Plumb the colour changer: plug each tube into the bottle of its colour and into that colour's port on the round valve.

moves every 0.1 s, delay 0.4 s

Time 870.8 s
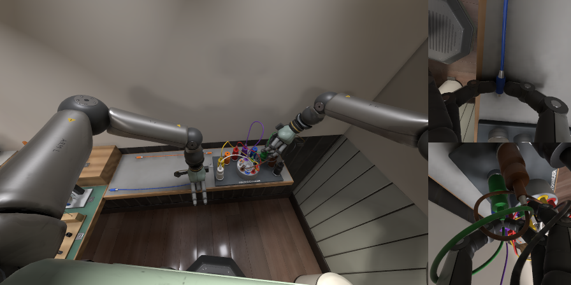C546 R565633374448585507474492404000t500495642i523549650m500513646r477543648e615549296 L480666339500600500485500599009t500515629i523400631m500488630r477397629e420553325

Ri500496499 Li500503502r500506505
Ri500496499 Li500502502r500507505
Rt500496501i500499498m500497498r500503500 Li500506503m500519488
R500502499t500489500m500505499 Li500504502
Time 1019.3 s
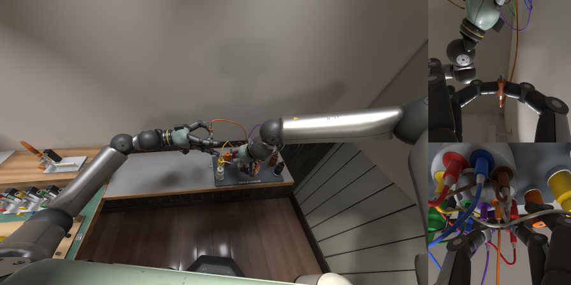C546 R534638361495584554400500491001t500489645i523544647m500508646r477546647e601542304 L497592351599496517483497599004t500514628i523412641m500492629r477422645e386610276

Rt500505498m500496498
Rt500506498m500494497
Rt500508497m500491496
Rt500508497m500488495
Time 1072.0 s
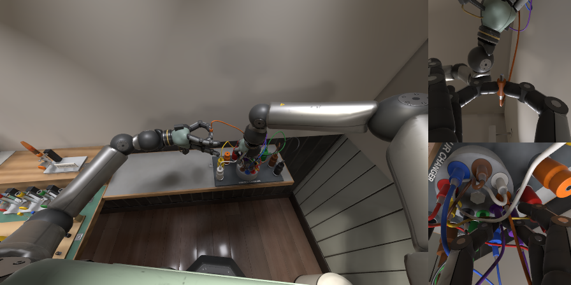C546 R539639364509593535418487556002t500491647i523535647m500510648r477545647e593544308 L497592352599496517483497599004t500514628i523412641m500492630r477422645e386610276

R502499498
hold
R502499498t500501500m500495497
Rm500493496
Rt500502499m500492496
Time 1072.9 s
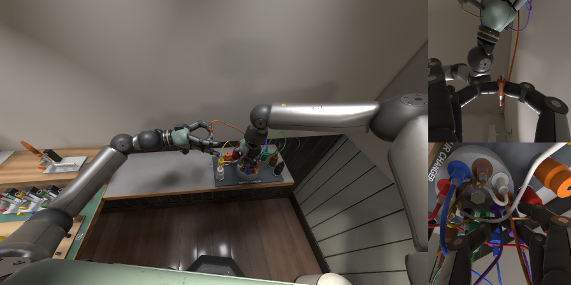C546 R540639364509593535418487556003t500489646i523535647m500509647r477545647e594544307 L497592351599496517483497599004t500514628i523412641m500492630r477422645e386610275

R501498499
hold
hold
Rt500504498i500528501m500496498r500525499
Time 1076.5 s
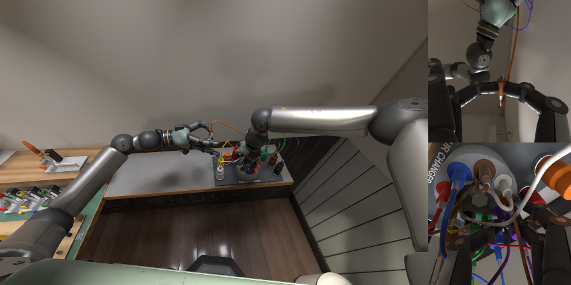C546 R540642365508592537418485556000t500497641i523540650m500514647r477547648e595546309 L497592352599496517483497599004t500514628i523412641m500492630r477422645e387610277

R500503499
hold
hold
R502503498
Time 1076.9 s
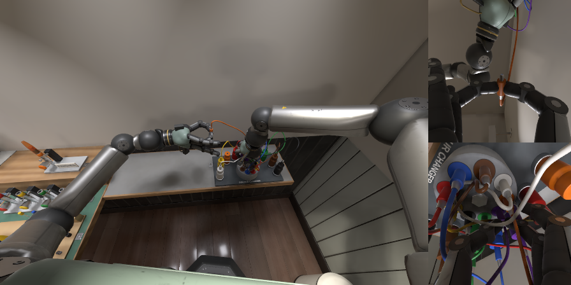C546 R540641365508593536418485556000t500496641i523536649m500514647r477543647e595546308 L497592352599496517483497599004t500514628i523412641m500492630r477422645e387610277

R503502497
R504502497i500497498r500497499
R504501497r500495499e500499500
Ri500497498r500493499e499497500 L501499498
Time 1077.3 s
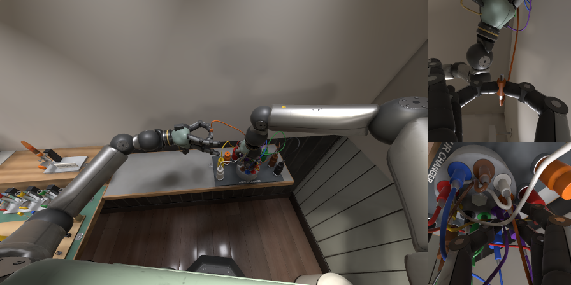C546 R540641364508593536418486556000t500495642i523535649m500513647r477542647e595545308 L497592352599496517483497599004t500514628i523412641m500492630r477422645e387610276

R503502497r500492499
Rr500491499
Rm500481492r500490499
hold
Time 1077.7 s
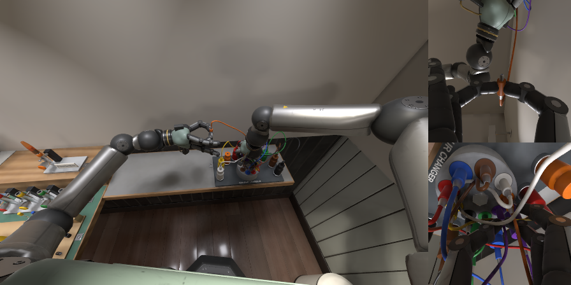C546 R541641363508593536418486556000t500495642i523532647m500513647r477541647e595545307 L497592351599496517483497599004t500514628i523412641m500492630r477422645e387610276

hold
R503500498
R503499498
R503497499
R502496499
Rr500506501
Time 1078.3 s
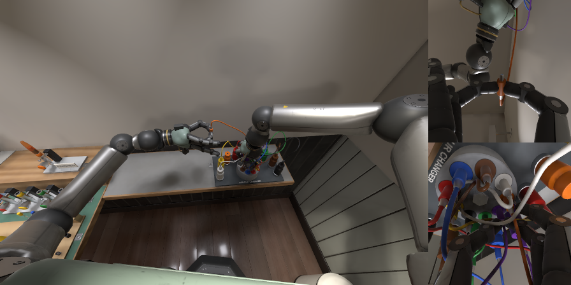C546 R541640363508593536418486555000t500495643i523531646m500513648r477537646e595544307 L497592351599496517483497599004t500514628i523412641m500492630r477422645e386610276

Rr500511501
Rr500513501
Rr500511500
Rr500501500
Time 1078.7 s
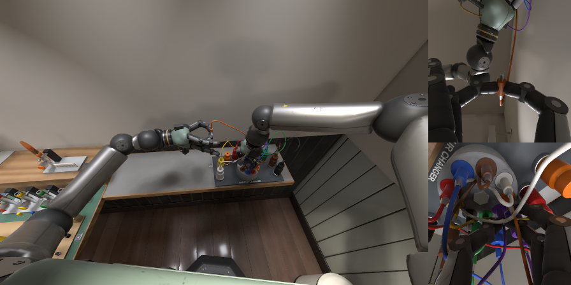C546 R541640363508593535418486556000t500495643i523531646m500514648r477532645e595543307 L497592351599496517483497599004t500514628i523412641m500492630r477422645e386609275

Rr500496500
R501496499
R501494499
R500493499
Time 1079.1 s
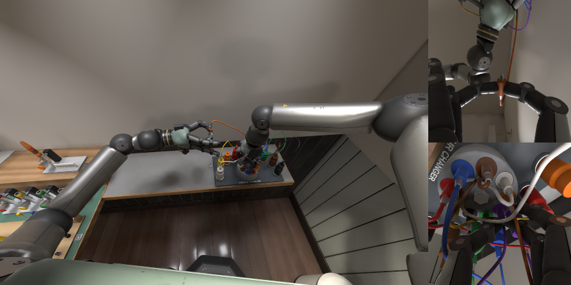C546 R541640363509593535418487556000t500496643i523531646m500514648r477544647e595543307 L497592351599496517483497599004t500514628i523412641m500492630r477422645e386609275

R500493499
R500493499
hold
hold
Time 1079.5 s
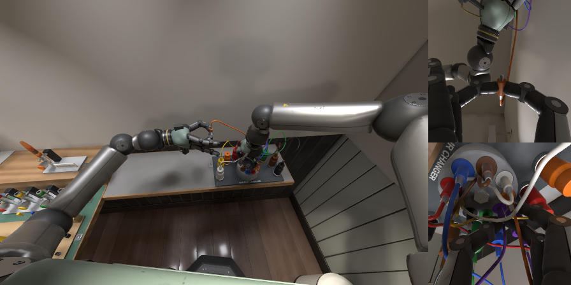C546 R541639363509593535418487556000t500496643i523531646m500513648r477541647e595543307 L497592351599496517483497599004t500514628i523412641m500492630r477422645e386609275

Rr500499500
R500496498
R500499498
R501503497m500481492r500499500
R501505497
R502507497
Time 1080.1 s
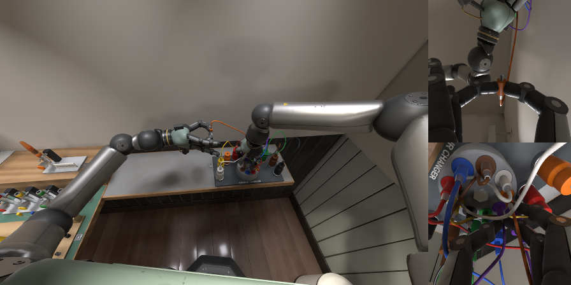C546 R541639363509593535418487556000t500496643i523531646m500513648r477540647e595543307 L497592351599496517483497599004t500514628i523412641m500492630r477422645e386609275

R502507497
hold
hold
R503509496
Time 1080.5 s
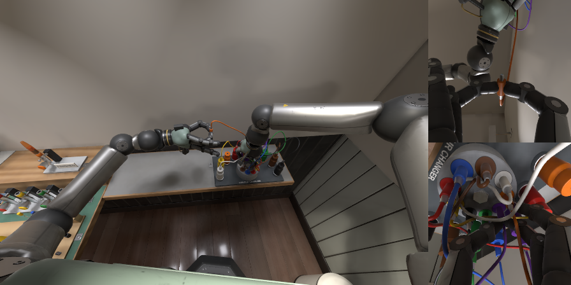C546 R541639364508593536418486556000t500496642i523531646m500513648r477540647e595543307 L497592351599496517483497599004t500514628i523412641m500492630r477422645e386610276

R503512495
R503514494
R504515494
R504515495m500483494r500499500
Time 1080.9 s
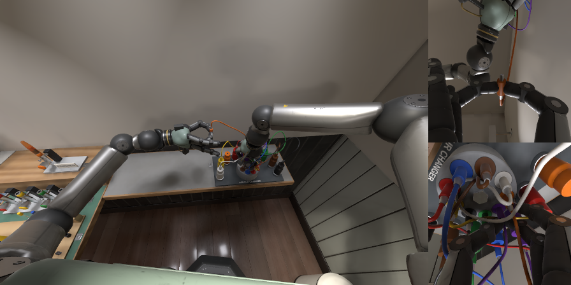C546 R541640364508593536418486556000t500497642i523531646m500513648r477540647e595544307 L497592352599496517483497599004t500514628i523412641m500492630r477422645e387610276

R504516495m500483494r500497500
Ri500499501r500496501
Rr500494501
R503511497i500498501r500492501
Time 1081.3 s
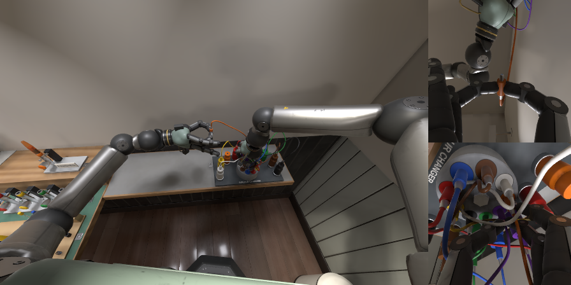C546 R541641364508592537418484556000t500499640i523531646m500515648r477541646e596545308 L497592352599496517483497599004t500514628i523412641m500492630r477422645e387610277

R503507498
R503505498
R503503499
Ri500500499r500499500
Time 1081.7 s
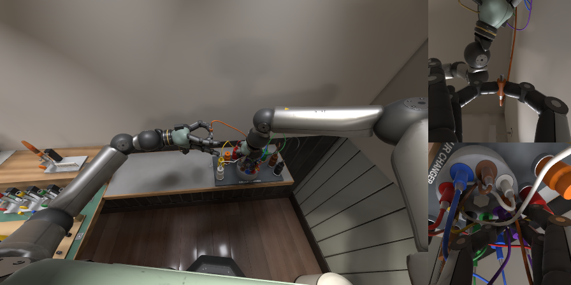C546 R541641364507592538418484555000t500500640i523532647m500516648r477541647e597545308 L497592352599496517483497599004t500514628i523412641m500492630r477422645e387610277

Ri500501498r500499499
Ri500502498m500484494r500499498
hold
Rt500490504i500510500m500506500
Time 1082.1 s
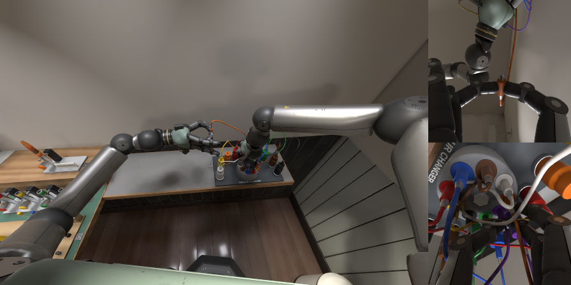C546 R541640363508593537418485555000t500499641i523531648m500515648r477540647e596544307 L497592352599496517483497599004t500514628i523412641m500492630r477422645e387610276

Rt500482506i500509501
Rt500479507m500506499r500501501
Rt500485504m500507500r500501502
Rt500496501m500503500r500499502
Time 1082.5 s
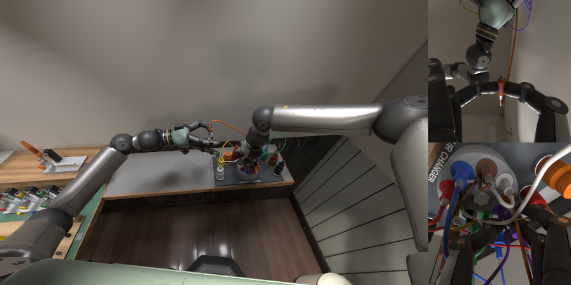C546 R541640363508593536418486556000t500499641i523533646m500516649r477539645e596544307 L497592352599496517483497599004t500514628i523412641m500492630r477422645e387610276

Rt500501500m500500501r500499502
Rt500505499r500499502
Rt500509498
Rt500508497r500497501
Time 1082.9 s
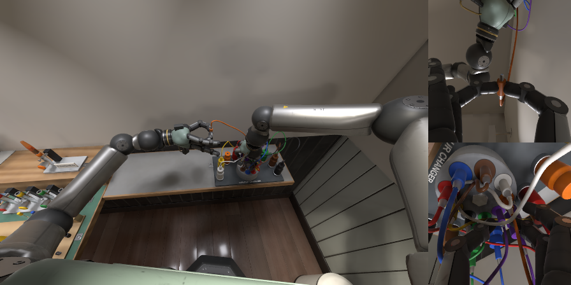C546 R541640363508593536418485556019t500486645i523541647m500523648r477540646e596544307 L497592352599496517483497599004t500514628i523412641m500492630r477422645e387610276

Rt500502499r500495499
Rt500498500r500496499
R503504498r500497498
Rr500496498
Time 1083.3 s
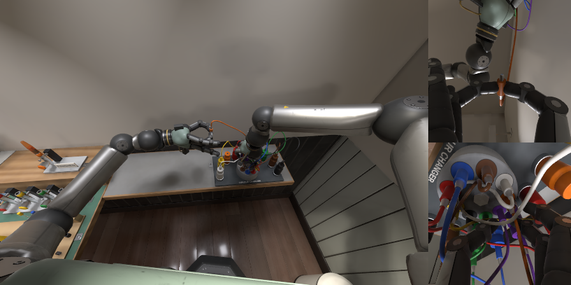C546 R541640363508593536418485555014t500491644i523541647m500522649r477542648e596544307 L497592352599496517483497599004t500514628i523412641m500492630r477422645e386610276

R503502497
R502497498r500494499
R501492498498500499500r500493500
R497487498t500499501r500497501
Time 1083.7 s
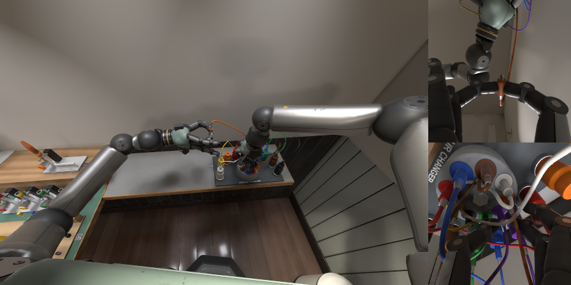C546 R541640363508593536418485555013t500491644i523541647m500522649r477541647e596545307 L497592352599496517483497599004t500514628i523412641m500492630r477422645e387610276

R494485497m500501499r500502501
R493485495500499500500t500498501m500502498r500505501e493489502
R492484493500498499500
R491482491501496498500e494483500
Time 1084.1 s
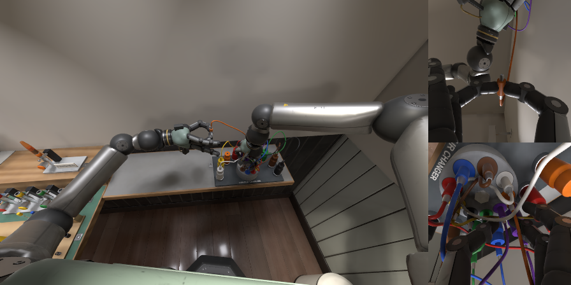C546 R541638363509593535418487556014t500490644i523541647m500522649r477536645e595544307 L497592351599496517483497599004t500514628i523412641m500492630r477422645e386610275

R492482491501494498500e493479499
R493483492501494498500r500501500e493482499
R494486493500495499500e496489499
R497492496
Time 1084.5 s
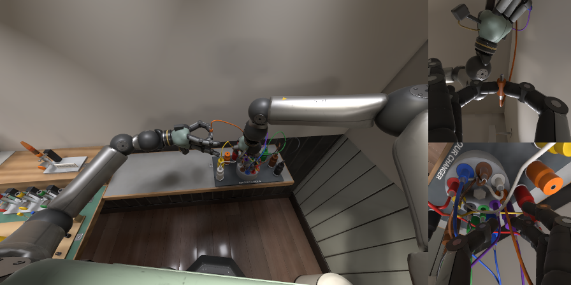C546 R537632361509593535416488554017t500489645i523541647m500523647r477540646e593539307 L497592351599496517483497599004t500514628i523412641m500492630r477422645e386610275

R500497499500499500500
R501500499
hold
hold
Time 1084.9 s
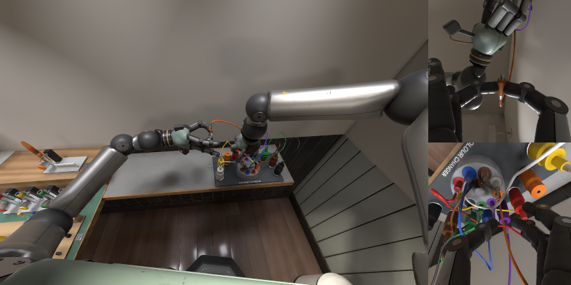C546 R534625359508593537412489547017t500489645i523541647m500524647r477540646e591532307 L497592351599496517483497599004t500514628i523412641m500492630r477422645e386610276

Lm500526477
Rt500489500m500499500
hold
Rt500488500
Rt500493500
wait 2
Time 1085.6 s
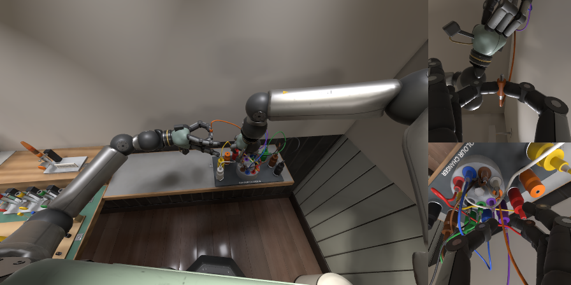C546 R534625358508593537412489546019t500487645i523541647m500524647r477541646e591531306 L497592351599496517483497599004t500514628i523412641m500492630r477422645e386610275

hold
hold
hold
hold
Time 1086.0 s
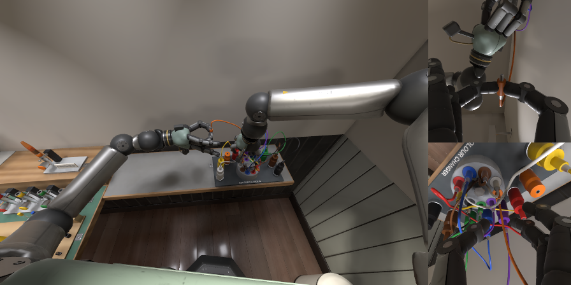C546 R534625358508593537412489546030t500476645i523541647m500523647r477541646e591531306 L497592351599496517483497599004t500514628i523412641m500492630r477422645e386610275

R500488497501496499500
R498476496503491498500
R497463494504487497500e505476490
R495455493504483496500e504463484
R494454493504478496500e508464480
R493458493504475497500e516476480
R492467494504474499500e523492483
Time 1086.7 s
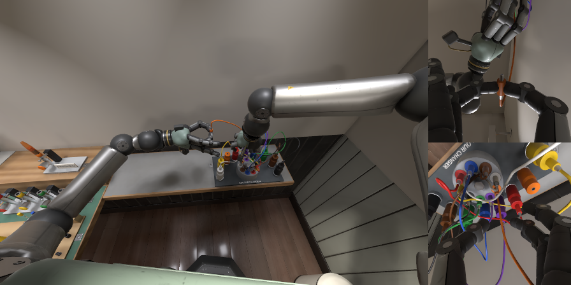C546 R534621358507592539409490540030t500476645i523541647m500523647r477541646e592528305 L497592351599496517483497599004t500514628i523412641m500492630r477422645e386610275

R492476496503473500500e524504487
R492481497502473501500e523507488
R491482498502473501500e520505488
R490482497502472501500e517504489
